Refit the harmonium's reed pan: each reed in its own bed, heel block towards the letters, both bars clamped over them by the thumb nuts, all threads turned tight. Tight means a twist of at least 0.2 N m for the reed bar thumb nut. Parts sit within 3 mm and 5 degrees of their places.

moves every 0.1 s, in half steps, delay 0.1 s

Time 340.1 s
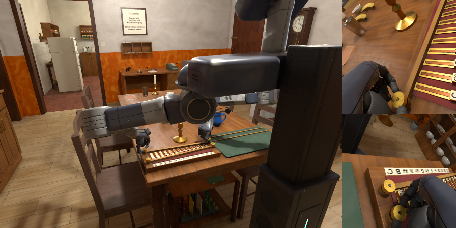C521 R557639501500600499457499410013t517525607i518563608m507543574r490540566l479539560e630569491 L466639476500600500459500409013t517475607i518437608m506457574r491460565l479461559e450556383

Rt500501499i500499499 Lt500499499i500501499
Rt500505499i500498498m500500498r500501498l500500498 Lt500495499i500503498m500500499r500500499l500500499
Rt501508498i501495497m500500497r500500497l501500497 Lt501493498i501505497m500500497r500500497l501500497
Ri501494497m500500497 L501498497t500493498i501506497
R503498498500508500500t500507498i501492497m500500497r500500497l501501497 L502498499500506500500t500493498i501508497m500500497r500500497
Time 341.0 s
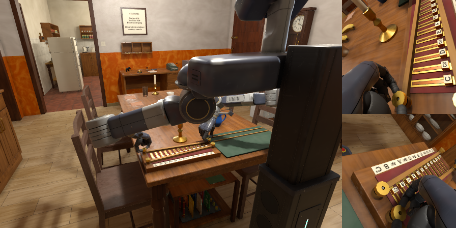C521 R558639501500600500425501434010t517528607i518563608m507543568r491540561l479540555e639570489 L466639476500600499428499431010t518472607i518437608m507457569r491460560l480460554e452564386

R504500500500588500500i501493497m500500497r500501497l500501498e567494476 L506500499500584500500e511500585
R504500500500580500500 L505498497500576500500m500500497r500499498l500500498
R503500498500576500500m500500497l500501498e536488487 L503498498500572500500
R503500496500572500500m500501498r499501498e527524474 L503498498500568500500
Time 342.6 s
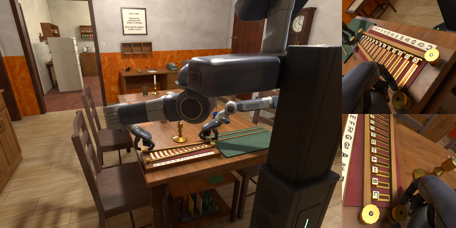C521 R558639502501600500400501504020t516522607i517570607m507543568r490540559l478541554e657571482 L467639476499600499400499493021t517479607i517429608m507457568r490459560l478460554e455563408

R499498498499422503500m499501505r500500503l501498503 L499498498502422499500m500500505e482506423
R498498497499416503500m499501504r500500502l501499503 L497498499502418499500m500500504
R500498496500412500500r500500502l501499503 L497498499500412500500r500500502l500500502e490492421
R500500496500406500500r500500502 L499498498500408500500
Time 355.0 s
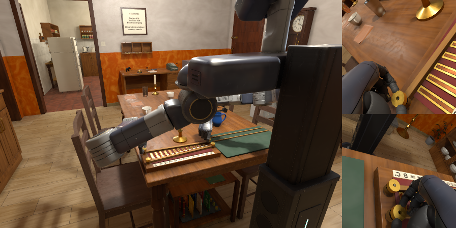C521 R557639501500600500467500405011t517528606i518564607m507544570r490540562l479539556e628571490 L466639476500600499478499402011t517472607i518436608m507456569r490460561l479460555e455571376

R502500499500574500500t500504498i501493497m500500497l500500498 L504500500502576499500t500495497m500500497l500500498
R503502501500588500500t500505498i501492497m500500497r500501497l500500498e586518473 L504500500502588499500m500500497r500499497l500499498
R503500501501594502500i501493497m500500497l500501498 L506500499500594500500m500500497
R504500500501592502500m500500497r500501498l500501498 L506498499500592500500
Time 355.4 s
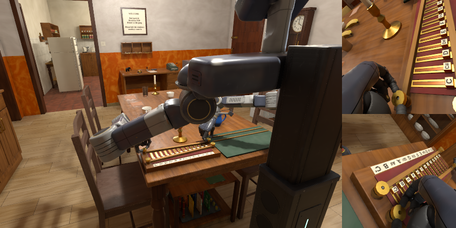C521 R558639502500600500419500442011t517528607i518564608m507544566r490540559l479540553e647575485 L466639476500600500426500433010t518471606i517436608m507456565r491459558l479460553e455573389

R503500498500588500500t501505497m500501498e561502470 L506498499500590500500t500495498m500499498r499499499l500499499e503480597
R503502498500584500500m500501498r500501499l500501499e544506473 L505500497500586500500
R503502498500578500500e530528467 L505500497500580500500
R503502496500576500500 L505500497501576502500i502508496r500499499l500499499
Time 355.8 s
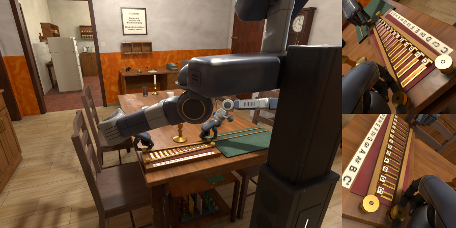C521 R558639502500600500400500504011t517528607i518564608m507545563r490541557l478541551e658578477 L467639476501600500400501494011t517472607i517436609m507455563r490459557l478459552e457569409

R502502495500578500500r499501499 L504500495499578503500
R500500496500580500500 L504500495499582503500e532478578
R501500497500572500500 L504500495499572503500
R501500497500542500500 L503500496498540501500
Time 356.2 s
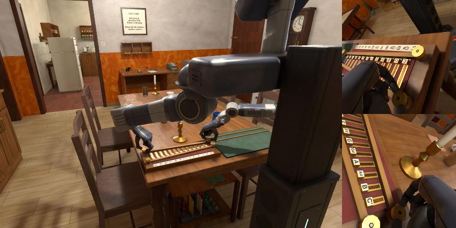C521 R559639502500600500420500559011t517528607i518564608m507545563r490542556l478541551e657590469 L468639476500600501414500551011t518472607i518437608m507455563r490458556l478458551e463565424

R499500498
hold
hold
R501498497500500500500 L501498497500500500500
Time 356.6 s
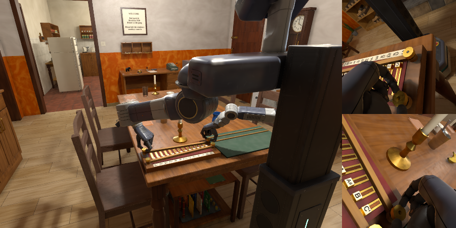C521 R559639502499600500427499568011t517528607i518564608m507545563r490542556l478541551e656592468 L468639476501600500420501560011t518472607i518437608m507455563r490458556l478458551e464565426

hold
hold
hold
R501498497500500500500 L501498497500500500500
hold
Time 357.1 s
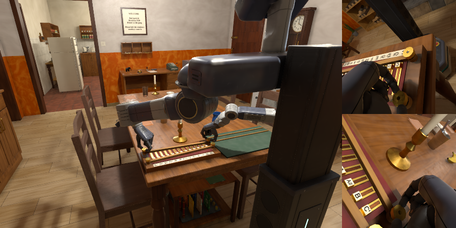C521 R559639502499600500427499569011t517528607i518564608m507545563r490542556l478541551e656592467 L468639476501600500420501560011t518472607i518437608m507455563r490458556l478458551e464565426

hold
hold
R499500498501498497500t500504498i501493497r500501500 L502500495501500502500t499495498i500507497r500499500
R499500498500492496500t500502499i500497499 L502500495500492504500t500498499i500503499
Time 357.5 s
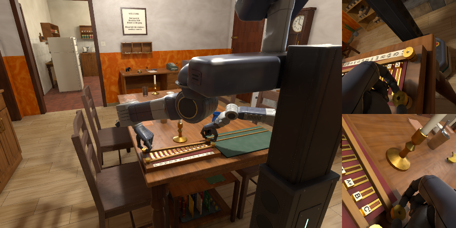C521 R559639502499600500427499568011t517528607i518564608m507545563r490542556l478541551e656592467 L468639476501600500420501560011t518472607i518437608m507455563r490458556l478458551e463565425

R499502498500462496500t500499500i500501500r500499500 L500500496499464503500t500501500i500499500r500501500
R498502497499432498500t500498500i500502500r500499500 L501500497500434500500t501502500i501498500r500501500
R499502498499422498500t500497500i500503500 L501500497500422500500t500504501i500497500e473518435
R501500502500422500500t499495500i499504499 L499500498500422500500t500505501i500496500
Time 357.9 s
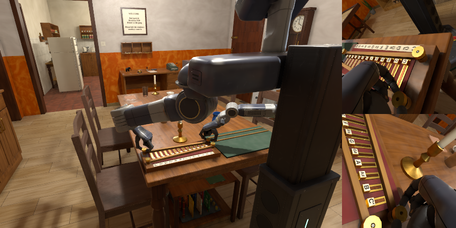C521 R558639501500600500408500539013t517527607i517566608m507545563r490542556l478541551e658584473 L467639476500600500405500530014t517474607i518435608m507455563r490458556l478458551e461567419

R501500502500424500500t499495501i499505500m500499504r500500503l500499501 L499500498500422500500t500505500i499494500m500501504r500500503l500501503
R500498500500422500500t500498500m500498507r500499504l501498505 L500498500503422501500t500501498i499496499m500502507r500501504e484518417
R500498500500416500500i500502500m500498508r500497504 L499498498503418501500m500502508r500503505l501502506
R499498498499412503500m500500506r500499506l500499503 L498498497500412500500m500500506r500501506l500501503e496518411
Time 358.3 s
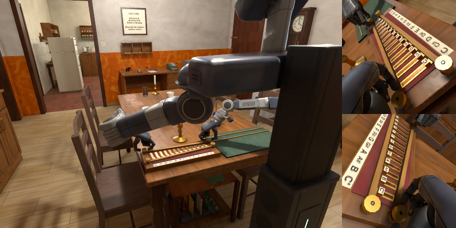C521 R558639502501600501404501472019t517523607i517571608m507543569r490540560l479539555e652575482 L467639476499600500407499462019t517478607i517429608m507457569r490460560l478459554e456572396

R498498497498410501500m500501505l500500502 L499498498500408500500m500499504l500500503
R501498497500408500500l500500502 L499498498502408499500r500499503l500500502e502506421
R500500496500410500500r500500502 L499498498502410499500m500500502r500500502
R501500497500418500500r500500502l500500502e412478524 L501498497500418500500
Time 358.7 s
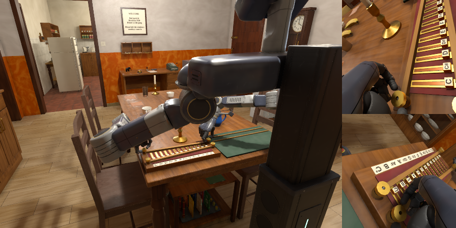C521 R558639501500600500444500417019t517523607i517571608m507544574r490540565l478539558e634573489 L466639476500600499454499411019t517477606i517429608m507456573r490460565l478460558e456573378

R503498498500424500500 L503498496500424500500l500500501e521528463
R503498498500440500500t500505500i500495500l501500502 L501498497502440499500t500495500i500505500l501501502e536560471
R501498497500470500500 L500496500502470499500
Ri500495500
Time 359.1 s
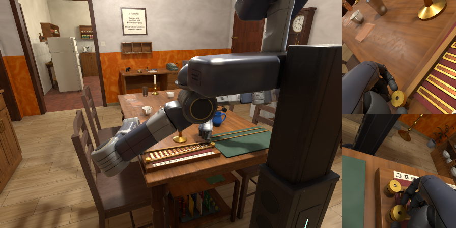C521 R557639501500600499484499401015t517526607i517567608m507544574r490540566l479539560e621569491 L466639476501600500494500400014t517474606i517433608m507457574r490460566l479461560e460580372

Rt500498500i501495500 Lt500498500i501505500
Rt500497499i501495500 L503500498499500503500t500503500i501505500
Ri501495500
Rt500501499i500499499 Lt500499499i500501499l500500499
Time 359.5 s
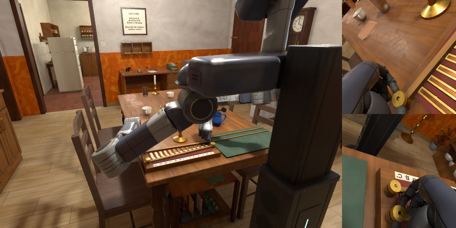C521 R557639501500600499484499401014t517524606i518563608m507544574r490540566l479539560e621569491 L466639476499600500495500400014t517475606i518436608m507457574r490460566l479461560e460580372

Rt500505499i500497498m500500498r500500498l500500498 Lt500495499i500504498m500500497r500499498l500500498
Rt501508498i501495496m500500497r500500497l500500497 Lt500492498i501506497r500500497l500500497
Ri501494497m500500497 Lt500496499i501504498m500500497l501500497
R502500499500514500500t501506498i502492497m500500497r500500497l501500497 L503500498500514500500t500496499i501505498m500500497r500500497
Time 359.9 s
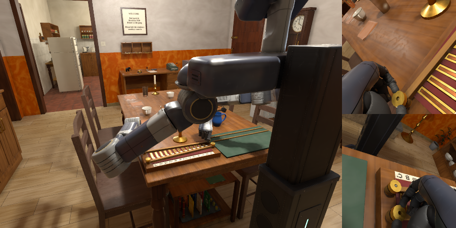C521 R557639501500600499484499401011t517527606i518563608m507544571r490540564l479539557e621569491 L466639476500600500495500400011t517472606i518436608m507456571r490460563l479461557e460580372

R503500498502546499500i501492497m500500497r500500497 L503500498499546498500m500500497r500500497l501499497
R504500500501570502500m500500497l501501498e574518489 L502500499500570500500t500496499i501506498m500500497
R504502500501580502500m500500497r500500497l500500498 L503500501500582500500i501508497m500500497r500500497l500500498
R504502500500590500500 L504500500500590500500t500495498m500500497l500500498
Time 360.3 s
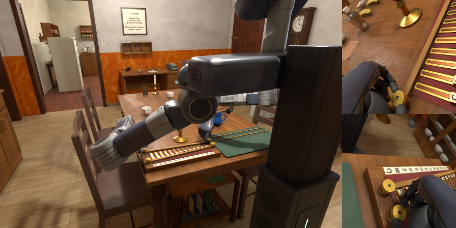C521 R558639501500600501441500419011t517528606i518564608m507544568r490540561l479540555e636572489 L466639476500600499450499413010t517471606i518436608m507456568r491460560l479460554e457576379

R504502500500596500500m500500497r500501497l500500498e589520466 L504500500502596499500m500500497r499499497l500500498
R503502498500594500500 L506500499502596499500m500500497
R503502498500592500500m500500497r500501498l500501498 L506500499500592500500l500499499
R503502498501588502500e551518465 L505500497500588500500
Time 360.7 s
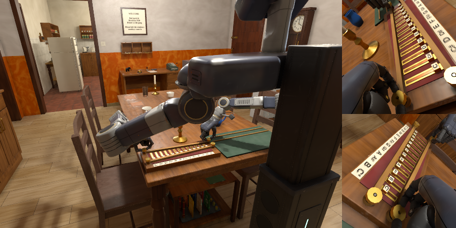C521 R558639502501600500402501478011t517528607i518564608m507544565r490541558l479540553e653575482 L467639476500600500405500467010t517471606i518436608m507456564r490459557l479460552e457574398

R503502496501582502500m500501498r500501498l500501499e535550451 L505500497500584500500t501495498m500499499r500499499l500499499
R503502496500580500500e517560449 L505500497498582501500
R502502495500582500500 L505500497498582501500
R502502495500584500500r499501499l500501499 L504500495500584500500r500499499l500499499e530476582
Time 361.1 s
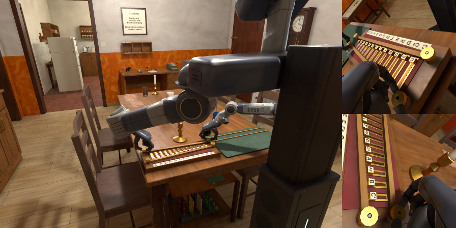C521 R559639502501600500408501540011t517528606i518564608m507545563r490542556l478541551e658586471 L467639476500600500405500530011t517472606i518436608m507455563r490459557l478459551e460569417

R501500497501574502500t500503498i501495498r500501500 L504500495500572500500t500497498i501505498
R501500497501540502500t500501500i500499500r500500501l500500501 L504500495498538501500t500499500i500501500r500500501l500500501
R498500497500496500500t500499500i500501500r500499500l500499501 L503500496498496501500t499501500i500499500r500501501l500501501
R498502497501452497500t500497500i500503500 L503500496500454500500t499503500i500497500
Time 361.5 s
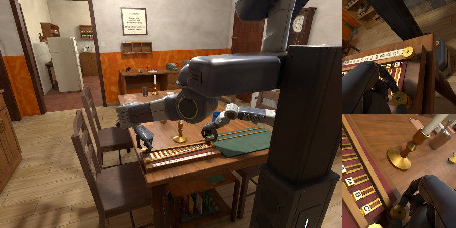C521 R559639502500600500424500565012t517528607i517564608m507545563r490542557l478541552e655593466 L467639476500600500417500556012t518472607i517435608m507455563r490458557l478459552e463566424

R498502497501422497500t500495501i500504500 L501500497501424502500t499504500i499496500e472518438
R499500498500416500500t499494500i499506499m500499502r500500501l501500501 L499500498501416502500t500505500i499495500m500501502r500500501l501500501
R500498500499420503500t500497500m500499506r500498503l501498503e491450542 L499498498500418500500m500501506r500501504l501501504
R499498498498420501500m500498507r500499506l501499505 L499498498500418500500t500501500l501501503
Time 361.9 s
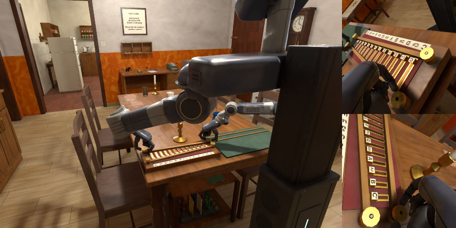C521 R558639502501600500401501511020t516522607i517570608m507544565r490541558l478540553e657579477 L467639476499600500400499500019t517478607i517430608m507456565r490459558l478459553e458571408

R499498498498416501500m500499507r500499504 L499498498500416500500m500500506l500501502e488522413
R499498498501414502500m500500506r500500503l500499503 L499498498502414499500m500500506r500499504l501502503
R498498497501410502500i500499500r500500502l500499502 L499498498503410501500r500500504e502520409
R500498496500404500500r500500502l500500502 L499500498501404502500r500500504
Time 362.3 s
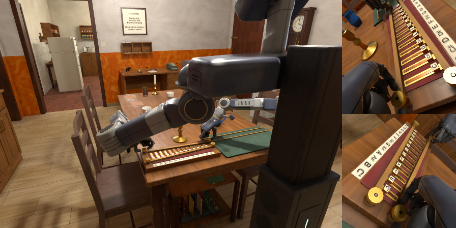C521 R558639502500600501415500447020t517522607i517571607m507543573r490540562l478539557e646577484 L467639476499600499422499438019t517477607i517430608m507457573r490460564l479462557e457576388

R500498496500404500500r500500502l501500502 L499498498500406500500l500500501e507508427
R500500496498412501500r500500502 L501498497502414499500l500499501
R501498497500420500500r500500502 L501498497502420499500r500500501e520524457
R502498499500440500500t500505499i500495500 L502498499502438499500t501495500i501505500l500499501
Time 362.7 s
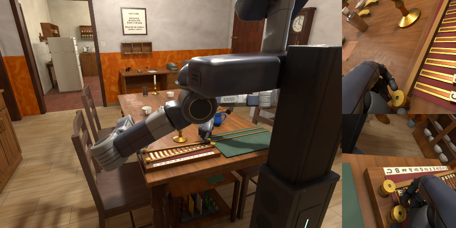C521 R557639501499600500468500405019t517523607i517570607m507543574r490540565l479539559e627572490 L466639476500600499478499402019t517477607i517430608m507457574r490460566l479461558e460579374

R503500498500470500500 L502498499500470500500
R503500498t500505500 Li501505500l500500501
Rt500500501i500495500 Lt500497500i500505500
Rt500497500i501495500 Lt499503500i500505500
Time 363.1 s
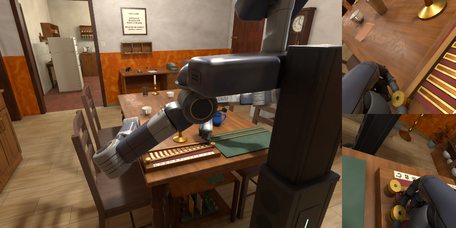C521 R558639501499600499481499402013t517526607i517565608m507543574r490540566l479539559e623571491 L466639476500600500491500400012t517473607i518435608m507457574r490460566l479461559e461581372

Lt500501499i500502499
Rt500502499i500499499 Lt500497498i501503498m500500498r500500498l500499498
Rt500506499i500497498m500500498r500501498l500501498 Lt500494497i501506496m500500497r500500497l501500497
Rt501508498i501495497m500500497r500500497l500500497 Lt500496499i501504498m500500497
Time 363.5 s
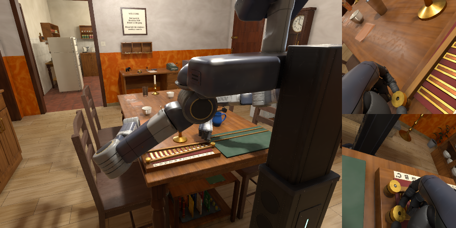C521 R557639501500600500481500402012t517526606i518563607m507543573r490540565l479539559e623571491 L466639476500600499491499400011t517473606i518436608m507457572r490460565l479461558e461581373

Rl501500497 Lt500496499i501506498m500500497r500500497l501500497
R502500499500516500500t501507498i501493497m500500497r500500497l501500497e512498500 L502498499500514500500m500500497r500500497
R502500499500548500500i501492497m500500497r500500497 L503498498500546500500m500500497l500500498
R503500501500570500500m500500497l500500498 L504498500500570500500m500500497r500500497l500500498
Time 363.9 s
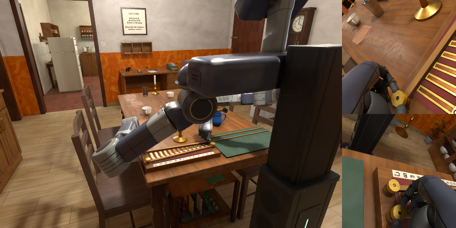C521 R557639501500600500464500407011t517528607i518563608m507543569r490540561l479539555e628572490 L466639476500600499475499403010t518472607i518436608m507456568r491460561l479461555e459579374

R503500501500582500500m500500497r500500497l500500498e583524477 L504498500500584500500t500496498i501507497m500500497l500500498
R503502501500594500500 L504500500500594500500t500495498i501508497m500500497r500500497l500499498
R504502500501598502500i501492497m500500497r500501497l500501498e589522462 L504500500502598499500m500500497l500499498
R504500500501594502500 L506498499502596499500i502509496r499499498
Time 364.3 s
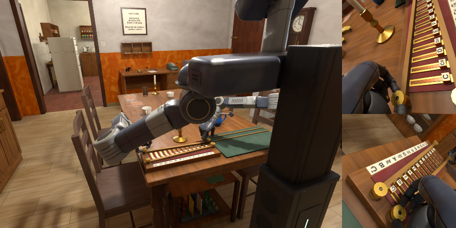C521 R558639502500600500413500451011t517528607i518564608m507543566r491540558l479539553e647577483 L466639476500600499419500441010t517472607i518436608m507456565r491460558l479460552e457576389

R503502498500592500500 L505498497500592500500m500499498l500499499
R503502498500586500500m500501498r499501499l500501499e543524462 L505500497500588500500
R503502498500580500500e528536459 L505500497500582500500i501508496m500499499r500499499l500499499
R503502496500580500500 L504498495501580502500
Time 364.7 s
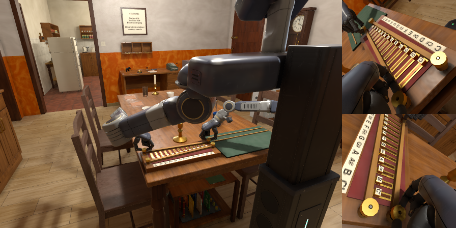C521 R558639502500600500401500515011t517528607i518564608m507544564r490541557l479541552e658582475 L467639476500600500400500505011t517472607i518437608m507455563r490459557l478459551e458571410

R503502496502582499500m500501499r500502499l500501499 L504498495501582502500
R503502496502584499500 L504500495499584503500t500494497r500498499e528474576
R501500497500562500500 L503498496498562501500
R501500497500528500500 L503498496500526500500
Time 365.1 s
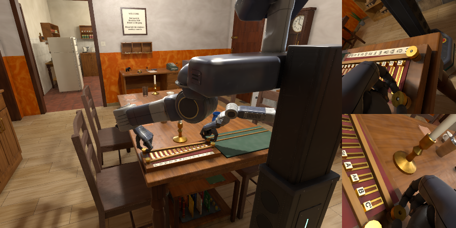C521 R559639502499600500425500566011t516528607i518563608m507545563r490543556l478542551e655594466 L467639476500600500419500558011t518472607i518437608m507455563r490457556l478458551e464567424

L503498496501506502500
hold
Lt499494498i501507497
Rt501503499i501496499 Lt500497499i501504499
R499500498502498499500t500499500i500500501 L501500497501498502500t500501500i500499500
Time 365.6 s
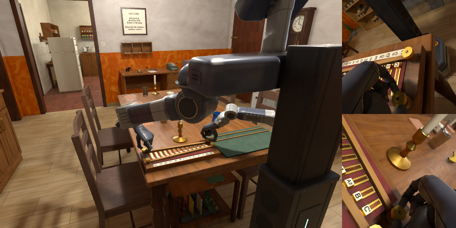C521 R559639502499600500427500569011t516528607i518564608m507545563r490543556l478542551e655594465 L468639476500600500420500560011t518472607i518437608m507455563r490457556l478458551e464567425

R499502498501474497500t500498500i500502500 L501500497501474502500t500502500i500498500
R498502497501438497500t500497501i500503500 L501500497498438501500t500503499i500497499
R499502498499420498500t500496501i500504499 L499500498498418501500t499504500i499496500e474518437
R500500500500418500500t499495499i499506499m500499503r500499502l500499502e503434551 L497500499501414502500t499505501i499494500m500501503r500502502l500501502
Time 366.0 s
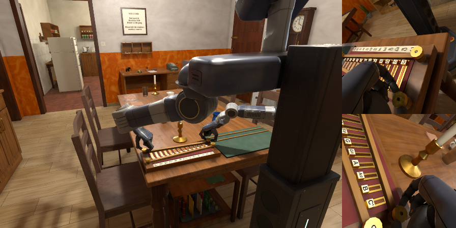C521 R558639501501600500407501536016t516525608i518566608m507545563r490543556l478542551e658584473 L468639476500600499403500526016t518476607i518433608m507455563r490457556l478458551e460569416

R500498500500420500500t500497498m500498507r500499504l500499503 L496500497501416502500t499504500i499496500m500501507r500501504l500501503
R500498500500420500500t500500499i499502500m500498507l501497504 L498500497502416499500t500500499m500501509r500503505l501502506
R499498498499416503500t501501500m500499507r500499506l501498505 L499498498502414499500r500501506l500500504e492528408
R499498498499412503500m499500505r500500504l500500503 L499498498501412502500m499500505l500500502
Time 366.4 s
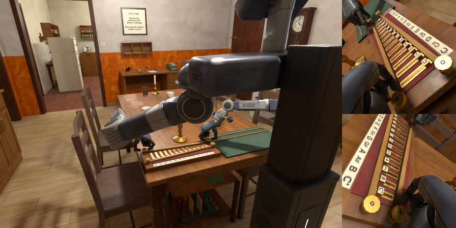C521 R558639502500600500403500474019t516523607i517571608m507543570r490541561l479539555e652578481 L467639476500600499408500462020t517478607i517430608m507457571r490460561l479460556e457575396

R501498497500408500500r500500503l500500503 L499498498501408502500r500500504l500500502e505520410
R500498496500406500500m500501502r500500502 L499498498502404499500
R500498496500408500500l501499502 L498498497502408499500m500500501r500500502
R501500497500416500500m500500501r500500502e410474527 L500500496500414500500l500500502e518522446
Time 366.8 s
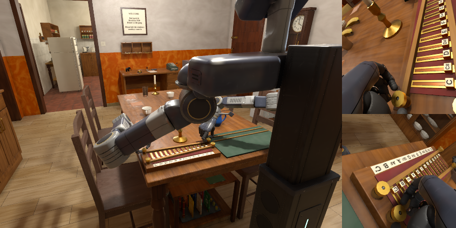C521 R558639501500600500444500417019t517523607i517570608m506544574r490541564l478539558e635574488 L466639476500600499455499411019t517477606i517430608m506457574r490460565l478460558e459579378

R501500497500422500500t500502500i500498500r500499502l500500502 L503498496500420500500t500498500i500502500r500500501l501501502e523530464
R503498496500446500500t501505500i501495500 L502496499502444499500t500495500i500505500
R503498498500478500500i501495500
Ri501495500 Li500505500
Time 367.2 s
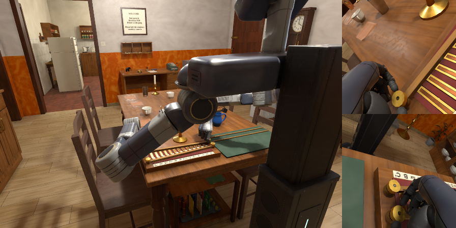C521 R558639501499600500480500402014t517526607i518567608m506543574r490540566l478539560e623571491 L466639476501600500495500400014t517474607i517433608m506457574r490460566l479461560e463584372

R502500499t500498500i501495500 Lt500499500i501505500
Ri500495500 Lt500503500i501505500
Rt500500499i500498499l501500499 Lt500501499i500501499
Rt500504498i500497497m500500498r500500498l501500498 Lt500497499i500503498m500500499r500500499l500499499
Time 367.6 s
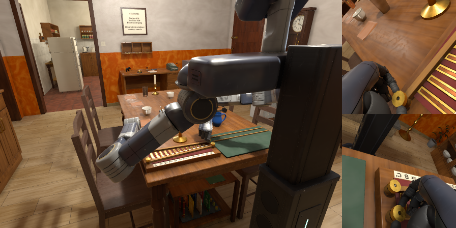C521 R557639501500600500480500402014t517525607i518563609m506543574r490540566l478539560e623571491 L466639476500600500494500400013t517475606i518436609m506457574r490460566l479461560e463584372

Rt500507497i501495496m500500497r500500497l501500497 Lt501494498i501506497m500500497r500500497l500500497
Ri501494497m500500497 Lt500494498i501507497
Rt500506498i501492497m500500497r500500497l501500497 Lt501493498i502508497m500500497r500500497l501500497
R502498499500524500500m500500497r500500497 L503500498500524500500i501508497m500500497r500500497l501499497
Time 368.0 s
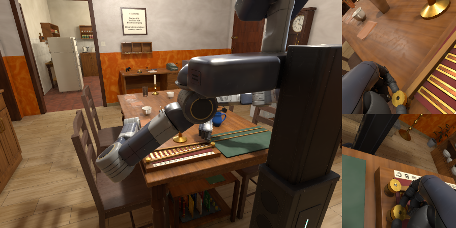C521 R558639501500600500480500402011t517528606i518564607m506543571r490540563l479539557e623571491 L466639476500600500494500400010t517472606i518436608m506457571r490460563l479461557e463584372

R502500499500556500500m500500497l501500497 L504500500498556501500m500500497r500500497
R502500499500574500500m500500497r500500497e575520483 L504500500500576500500m500500497r500500497l500500498
R503500501500584500500m500500497l500500498 L504500500500588500500m500500497r500500497l500500498
R503500501500592500500e587524467 L506500499500594500500
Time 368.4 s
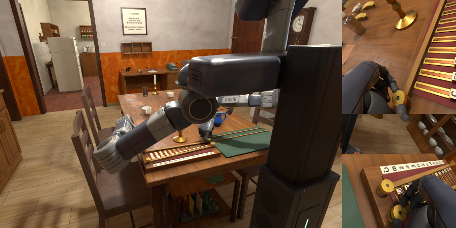C521 R558639501500600500440500420011t517528606i518564608m506543568r491540560l480539554e633574489 L466639476500600499452499412010t518471606i518436608m506457568r491460560l479460554e459580377

R502500499500594500500m500500497r500501498l500501498 L506500499502596499500m500500497r500499498l500499498
R502500499500594500500e572512465 L506500499500596500500
R503500498501590502500 L505500497500592500500
R503502498500584500500m500501498r499501498l500501499e540526461 L507500496500586500500m500499498r499499499l500499499
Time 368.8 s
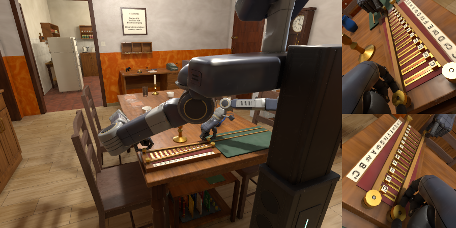C521 R558639502500600500401500488010t517528607i518564608m506543564r491541558l479540552e655578479 L467639476500600500403500475010t518471607i518436608m506457565r491459558l479459552e457575400

R503502498500580500500e522540458 L506500494500582500500
R503502496500580500500 L504500495498582501500
R501502497500582500500 L504500495498584501500t500494497m500499499r500499499
R501500497500582500500t501504498i501493497r500501500l500501500 L503500494500584500500t500495498i501507497e528474576
